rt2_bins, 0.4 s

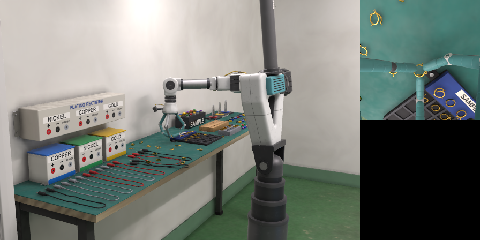R 625 -193 11, -4 7 -100, 35 -93 -8, 15, tips 0 -12 166, 12 6 167, -13 8 167. Base. Camera -595 1526 542, 55 -81 -19, -83 -56 0

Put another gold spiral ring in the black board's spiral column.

0 82 85 119 128 128 153 255 128 128 128 127 128 128 128 128 128 128 128 128
